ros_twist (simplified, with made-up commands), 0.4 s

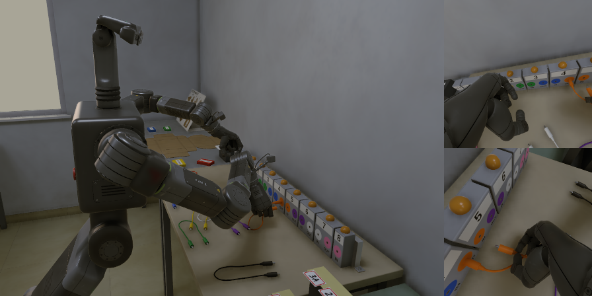R 529 56 36, 40 34 -85, 1 -93 -37, 0, tips 17 36 106, 19 52 108, 7 45 65, -10 43 57, -22 42 52. L 469 261 194, 10 -30 -95, -94 -34 0, 12, tips 18 -28 107, 17 -66 107, 6 -43 74, -10 -40 66, -22 -39 60. Base. Camera -16 -982 652, 32 90 -30, 94 -33 1

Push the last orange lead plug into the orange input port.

right_twist: {linear: {x: 0.002, y: -0.001, z: -0.003}, angular: {x: 0.01, y: 0.00, z: -0.01}}
right_gripper: {position: 0.000}
right_thumb: {thumb_x: 0.000, thumb_y: 0.000, thumb_z: 0.000}
right_index: {index_x: 0.000, index_y: 0.000, index_z: 0.000}
right_middle: {middle_x: 0.000, middle_y: 0.000, middle_z: 0.000}
right_ring: {ring_x: 0.000, ring_y: 0.000, ring_z: 0.000}
right_little: {little_x: 0.000, little_y: 0.000, little_z: 0.000}
left_twist: {linear: {x: 0.000, y: 0.000, z: 0.000}, angular: {x: 0.00, y: 0.00, z: 0.00}}
left_gripper: {position: 0.012}
left_thumb: {thumb_x: 0.000, thumb_y: 0.000, thumb_z: 0.000}
left_index: {index_x: 0.000, index_y: 0.000, index_z: 0.000}
left_middle: {middle_x: 0.000, middle_y: 0.000, middle_z: 0.000}
left_ring: {ring_x: 0.000, ring_y: 0.000, ring_z: 0.000}
left_little: {little_x: 0.000, little_y: 0.000, little_z: 0.000}
cmd_vel: {linear: {x: 0.000, y: 0.000}, angular: {z: 0.000}}
